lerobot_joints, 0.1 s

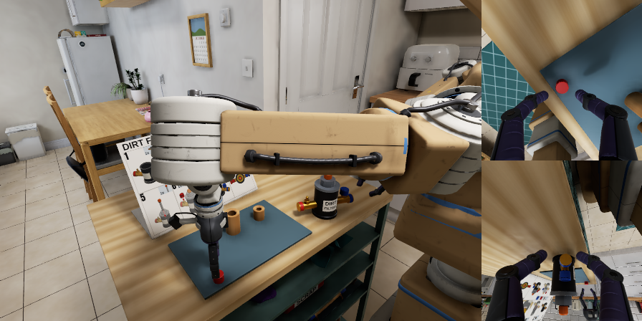R joints 87 48 -114 133 -33 -26 0, 331 -121 884, 23 53 -82, -92 40 0, 47, tips 0 -32 146, 0 32 147. L joints 111 64 -126 105 -69 3 -81, 363 442 886, 0 -1 -100, 86 -50 1, 43, tips 0 30 146, 0 -30 147. Torso joints 514. Base. Camera -60 650 1362, 75 -51 -43, -58 -81 -4
{"right_j1.pos": 87.0, "right_j2.pos": 47.6, "right_j3.pos": -113.9, "right_j4.pos": 133.0, "right_j5.pos": -33.1, "right_j6.pos": -26.3, "right_j7.pos": 0.2, "right_grip.pos": 37, "right_thumb_x.pos": 0.0, "right_thumb_y.pos": -32.0, "right_thumb_z.pos": 146.3, "right_index_x.pos": 0.0, "right_index_y.pos": 31.6, "right_index_z.pos": 146.9, "left_j1.pos": 111.0, "left_j2.pos": 64.5, "left_j3.pos": -126.0, "left_j4.pos": 105.2, "left_j5.pos": -69.1, "left_j6.pos": 3.0, "left_j7.pos": -81.4, "left_grip.pos": 34, "left_thumb_x.pos": 0.0, "left_thumb_y.pos": 30.1, "left_thumb_z.pos": 145.5, "left_index_x.pos": 0.0, "left_index_y.pos": -29.6, "left_index_z.pos": 146.7, "t1.pos": 513.8, "forward.pos": 0.0, "left.pos": 0.0, "turn_left.pos": 0.0}

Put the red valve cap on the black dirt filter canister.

{"right_j1.pos": 87.0, "right_j2.pos": 47.6, "right_j3.pos": -113.9, "right_j4.pos": 133.0, "right_j5.pos": -33.1, "right_j6.pos": -26.3, "right_j7.pos": 0.2, "right_grip.pos": 37, "right_thumb_x.pos": 0.0, "right_thumb_y.pos": -31.7, "right_thumb_z.pos": 145.5, "right_index_x.pos": 0.0, "right_index_y.pos": 31.6, "right_index_z.pos": 146.9, "left_j1.pos": 107.2, "left_j2.pos": 63.6, "left_j3.pos": -126.3, "left_j4.pos": 103.9, "left_j5.pos": -65.8, "left_j6.pos": 1.2, "left_j7.pos": -81.7, "left_grip.pos": 27, "left_thumb_x.pos": 0.0, "left_thumb_y.pos": 26.1, "left_thumb_z.pos": 146.5, "left_index_x.pos": 0.0, "left_index_y.pos": -24.6, "left_index_z.pos": 146.7, "t1.pos": 513.7, "forward.pos": 0.2, "left.pos": -0.1, "turn_left.pos": 0.0}
